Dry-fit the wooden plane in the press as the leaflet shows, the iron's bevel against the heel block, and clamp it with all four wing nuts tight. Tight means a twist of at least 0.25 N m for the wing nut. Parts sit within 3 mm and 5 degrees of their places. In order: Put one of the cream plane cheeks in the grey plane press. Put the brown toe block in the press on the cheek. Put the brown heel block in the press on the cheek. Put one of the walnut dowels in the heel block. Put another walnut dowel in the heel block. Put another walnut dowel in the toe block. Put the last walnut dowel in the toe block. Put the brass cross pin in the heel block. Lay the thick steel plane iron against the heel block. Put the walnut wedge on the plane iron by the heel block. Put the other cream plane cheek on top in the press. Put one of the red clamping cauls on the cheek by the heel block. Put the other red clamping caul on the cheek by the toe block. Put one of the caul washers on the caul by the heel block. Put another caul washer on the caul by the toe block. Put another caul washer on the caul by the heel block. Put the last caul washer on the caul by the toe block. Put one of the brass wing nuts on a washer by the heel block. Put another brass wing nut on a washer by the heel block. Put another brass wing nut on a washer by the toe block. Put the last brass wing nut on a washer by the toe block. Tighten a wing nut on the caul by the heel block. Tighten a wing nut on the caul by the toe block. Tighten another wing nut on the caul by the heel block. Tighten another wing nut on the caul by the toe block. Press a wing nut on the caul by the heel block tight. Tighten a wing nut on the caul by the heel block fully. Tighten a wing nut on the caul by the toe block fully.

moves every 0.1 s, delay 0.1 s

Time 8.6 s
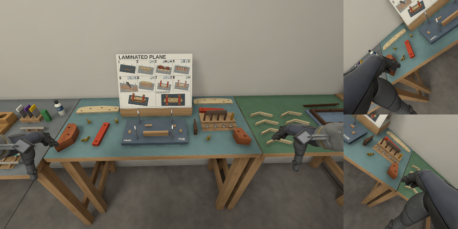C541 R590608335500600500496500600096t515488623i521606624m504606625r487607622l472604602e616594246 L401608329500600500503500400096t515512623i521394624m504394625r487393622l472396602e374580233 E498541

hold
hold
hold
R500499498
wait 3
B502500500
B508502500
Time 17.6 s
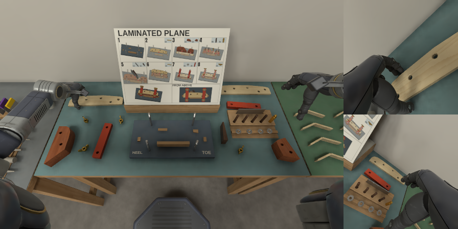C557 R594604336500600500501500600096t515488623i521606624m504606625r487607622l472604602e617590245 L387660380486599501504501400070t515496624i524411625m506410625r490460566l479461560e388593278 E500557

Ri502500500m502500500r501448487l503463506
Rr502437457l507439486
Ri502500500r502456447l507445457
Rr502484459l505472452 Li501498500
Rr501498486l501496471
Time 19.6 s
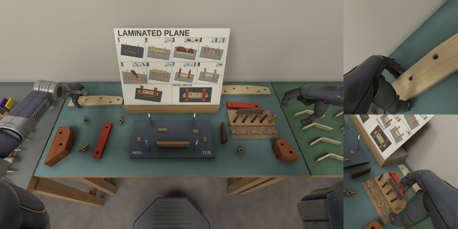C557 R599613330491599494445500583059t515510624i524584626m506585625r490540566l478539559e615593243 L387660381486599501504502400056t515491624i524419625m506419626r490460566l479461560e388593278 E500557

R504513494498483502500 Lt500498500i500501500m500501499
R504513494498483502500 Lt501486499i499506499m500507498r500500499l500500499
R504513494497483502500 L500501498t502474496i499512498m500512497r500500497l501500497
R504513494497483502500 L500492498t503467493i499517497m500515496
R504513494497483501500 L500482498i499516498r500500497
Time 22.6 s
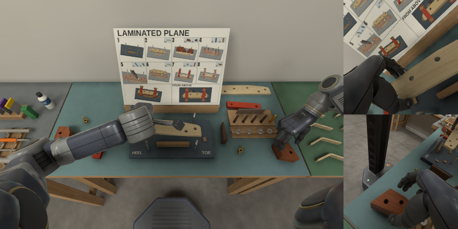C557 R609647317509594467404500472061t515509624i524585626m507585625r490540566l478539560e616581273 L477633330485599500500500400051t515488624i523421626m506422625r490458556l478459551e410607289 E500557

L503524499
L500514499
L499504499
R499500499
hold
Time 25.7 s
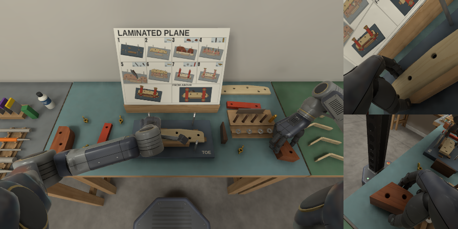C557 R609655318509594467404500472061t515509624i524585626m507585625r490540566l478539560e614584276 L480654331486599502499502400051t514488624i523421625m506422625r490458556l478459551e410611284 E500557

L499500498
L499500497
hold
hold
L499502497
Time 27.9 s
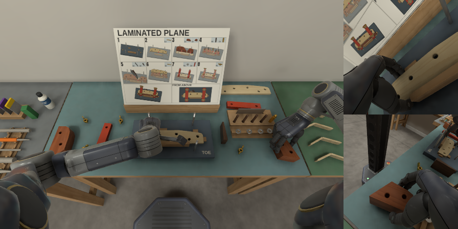C557 R609655318509594467404500472052t515513624i524582626m507580625r490540566l478539560e614584276 L479655330486599502498501400055t515490624i524420625m507421625r490458556l478459551e409611283 E500557

R499499499t500504500m500495500 L499499499t500507500i500491500m500492500r500501502l500501501
Rt500504500m499500500 L499494499t500507500i500488500m499488500r500503503l500502505
Ri500498500m500498500 L499488499t500504500i500489500m499488500r500501506e500496506
Rt500513498i499493499m500493498r500500498l501500498 L500482499i500498500m499490499r500501504
Rt501521495i499488498m500487496r500500497 L500477500i500502500r500500503l501500502
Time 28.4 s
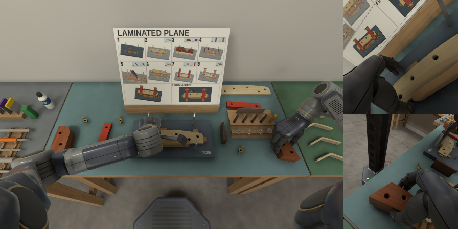C557 R609655318509594467404500472048t515517625i524582626m506577626r490540566l478539560e614584276 L480652329486599501498501400074t515497625i524407625m507410626r490460561l478461555e409611284 E500557

Rt502524494i499488498m499486495l501501497 L499470499t500499500r500500502l501500502
Rt502525494i499488499m499484496r500500497l501500497 L497465499500501500500m499499500r500500502
Rr500500497 L492464498500503500500i500501500m499501500r500500502l500500502e496490510
Rr500500497l500500498 L485465497500506499500m499502500r500500502l500500502e486487505
Rr500500497l500500498 L475470497500510499500m498503500r500500502e472485491
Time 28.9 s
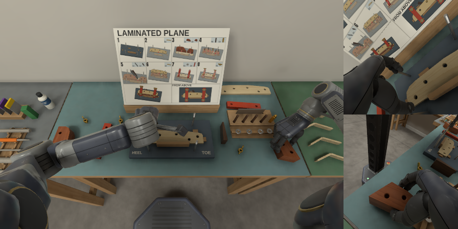C557 R609655318509594467404500472043t515518624i523578625m506575625r490540562l479539556e614584276 L478634329486599502494501400073t515496624i524410625m507406625r490460564l479461558e410608288 E500557

R498498499 L467477497500515499500m500503500r500500502e460484476
R497492499r500501497l500501498 L463484496500517498500m500503501e454481461
R496485499500502500500 L461490495499518498500
R489481500501507500500 L461495494499518499500
R481480501500512500500r499501498l500501498 L461499494499518499500
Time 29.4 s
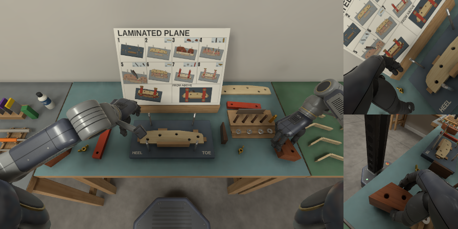C557 R607650318508594467403500477043t515518624i523578625m506575626r490541558l479540553e616583273 L458625327490599505462500407071t515496624i524410625m506410626r490460566l479461559e385596266 E500557

R476479502500516500500e506499484 L461501495499518498500
R472479503500518500500 L460504496499519498500
R471479503500518500500t501526493r500502499l500501499 L460505496499519498500m501500500
R471480503500518500500 L460506496499518498500
R471481503500519500500 L461507496499518499500
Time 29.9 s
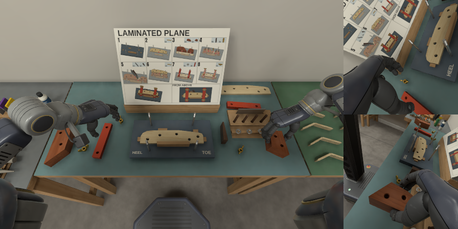C557 R594640320498594466400500506043t515518624i523578625m506575626r490542556l478542551e618584265 L439627326494600505435500424071t515496624i524410625m506410626r490460566l479461559e376583245 E500557

R471481503500519501500e502503482 L462508496499518499500
R471482502500519501500 L462509496498519499500
R471483502500519500500 L461510496498519499500
R471484502500518500500 L462511496499519499500
R471484502500518501500 L462512496499519499500
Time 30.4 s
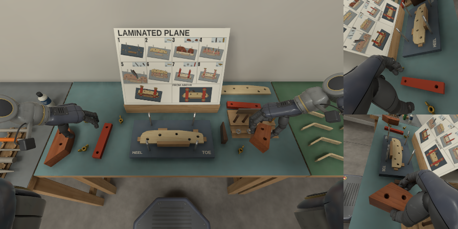C557 R577630322487594469409500541043t515519624i523578625m506576626r490543556l478542550e618587255 L417632324498600504413500450071t515496624i524410625m507410626r490460566l479461559e376578237 E500557

R471485502500519501500e499504487 L462513496498519500500e497498515
R472486502500519500500e499502488 L462513496498519500500e496495518
R472487502500518500500e499502491 L462514496499519500500e497497521
R471488502500518501500e498503493 L463515496499518500500e498498523
R471490502500519501500e498503495 L468514497498516501500
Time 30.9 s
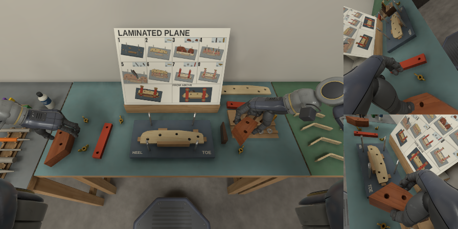C557 R561623324477594475428500570043t515519624i523578625m506576626r490543556l478542550e618589249 L396639322501600502401501484071t515496624i524410625m507410626r490460566l479461559e375578245 E500557

R471491502500519500500e499502498 L475513497499513501500
R472492502500518500500e500501502 L485514498500507501500
R471494501500518500500 L494514499500503501500
R471496501500519500500 L499508499
R471498502500519500500 L500502499
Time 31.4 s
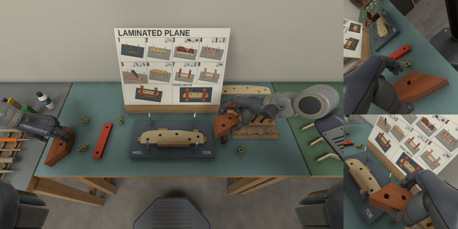C557 R543619326469594486460501592043t515519624i523578625m506576626r490543556l478542550e617590250 L387647322500600501400500501071t515496624i524410625m507410626r490460566l479461559e375579253 E500557

R471503502501519501500
R471508502501518501500
R473515502500517500500
R476523501500516500500
R482531501500513500500
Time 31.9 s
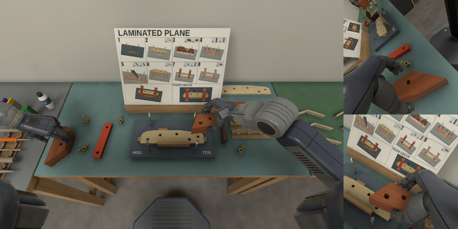C557 R528624328466594496489500599043t515519624i523578625m506576626r490543556l478542550e611599258 L387647322500600501400500500071t515496624i524410625m507410626r490460566l479461559e375579253 E500557

R489536500500508500500e484519492
R496533499501504500500e491509489
R500526499
R501515499
hold
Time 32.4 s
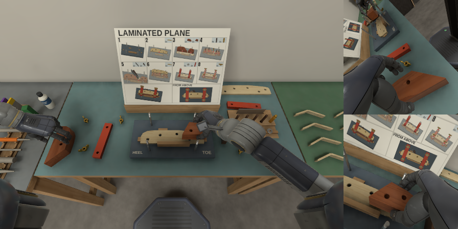C557 R524641329466594500500500600043t515519624i523578625m506576626r490543556l478542550e603608254 L387647322500600501400500500071t515496624i524410625m507410626r490460566l479461559e375579253 E500557

Rt501525494m500484495 L501500499
hold
hold
hold
R502499499 L502499499
R503500499 L503499499
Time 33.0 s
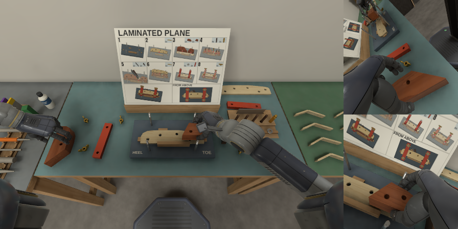C557 R524641329466594500500500600043t515519624i523578625m507575626r490543556l478542550e603608254 L387647322500600501400500500071t515496624i524410625m507410626r490460566l479461559e375579253 E500557

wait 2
R501499499
hold
L500501499
R500501499500500501500 L501508499
R500504500500500502500 L501515500
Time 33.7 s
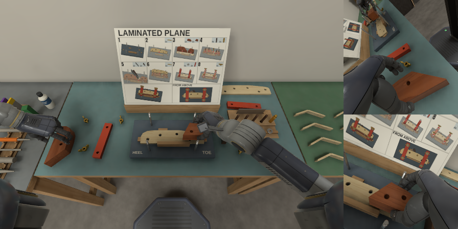C557 R524641329466594500500500600043t515518624i523578625m507575626r490543556l478542550e603608253 L387648322500600501400500500071t515496624i524410625m507410626r490460566l479461559e376580253 E500557

R500507500 L501517501
R501508499 L501514500
R501508498
R501508497 L501501499
R501506498 L501499499
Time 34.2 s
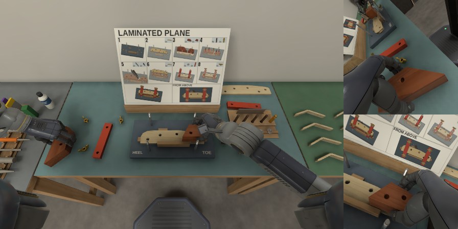C557 R524645329464593500500500600043t515518624i523578625m507575626r490543556l478542550e603608252 L387655322500600500400500500071t515496624i524410625m507410626r490460566l479461559e377583255 E500557

R501504499
R501503499
R500502499
hold
R501500499
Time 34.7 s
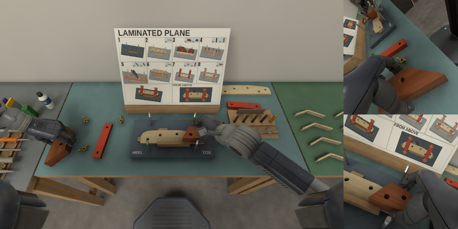C557 R524648329464593500500500600043t515518624i523578625m507575626r490543556l478542550e603609251 L387655322500600501400500500071t515496624i524410625m507410626r490460566l479461559e377583255 E500557

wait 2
Rt501516497i500494499m500490497 L501500499t500495500i500505500m500505500
R501499499t500503500i500499500m500498500
Rt500499500i500501500m500501500 Li500505500m500505500
Rt500498500i500503500m500503500 Lt500496500i500505500m500505500
R500499499t500497500i500504500m500504500 Lt500496500i500505500m500505500
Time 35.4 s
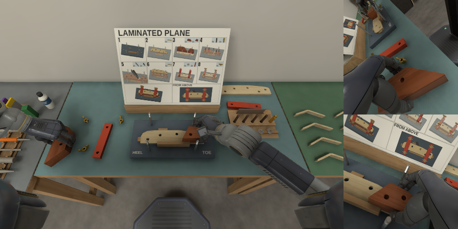C557 R524648329464593500500500600047t515516625i523579625m507577626r490543556l478542550e603609251 L388655322500600501400500500061t515492624i524415625m507415626r490460566l479461559e377584255 E500557

R500496499t500493500i500506500m500506500r500499501l500499501 Lt500496500i500505500m500505500
R501485499i500504500r500499502l501497503 L500500499t500496500i501500500m500506500
R502476499t500496500i500501500r500498506l500499504 Lt500496500i500502500m500503499
R503478500500500499500i500499500r500499504l501498504 Lt500486498i499507499m499506498r500499498l500500498
R507485502500500498500r500497504l501499505 Lt501476496i499512499m499511497r500500497l501500497
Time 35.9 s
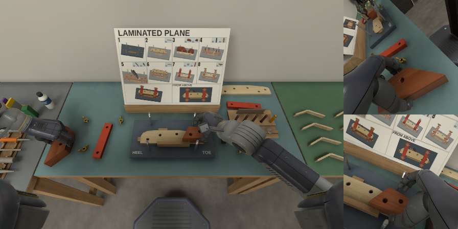C557 R524641329464593500500500600059t515510624i524584625m507583626r490541559l478540554e603608252 L387655322500600501400500500055t515489625i524418625m507419626r490460566l479461559e377584255 E500557

R519490508501500496500t500501500r500498504l501499504 Lt502474495i499513498m499513497
R530493513501500493500l500500504 Lt502473495i499515498m500515497r500500497l501499497
R539496516501500491500l500500502 Lr500500497
R544497519501500490500r500501501e518477505 Ll500499498
R546498520501500489500r500501501e517476505 Lr500500497l500500498
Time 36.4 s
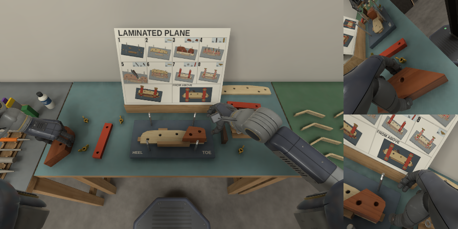C557 R539637335476597502500498600058t515510625i524584625m507583626r490539564l479539559e609602255 L387655322500600500400500500052t515487624i524420625m507420625r490460561l479460555e377584255 E500557

R545499520501500489500r500501501e514479504 L501498499
R543500519501501490500r500501501e512482503 L502491499r500499497l500499498
R541501517501501490500e510484503 L504482499500498500500e496491496
R535502514501500492500r500500501 L513477500500494500500e496491490
R527504510501500494500 L523475501500489500500r499499498l500499499e497494485
